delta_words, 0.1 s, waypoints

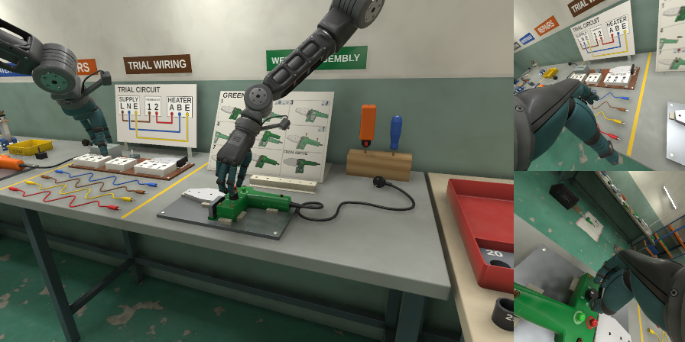R -71 313 708, -17 98 10, -49 1 -87, 31, tips 15 24 124, 24 69 125, 6 70 125, -10 40 66. L -392 204 750, 14 99 7, 37 1 -93, 96, tips 15 12 123, 21 -106 124, 4 -106 125, -13 -107 122. Base. Camera 399, -2 36 93, 100 4 0

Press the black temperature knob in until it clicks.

R right 1 up 6 near 1 tipaway 0 open 1t501501500i500500500m500499500r500500501 L up 1 B500500500
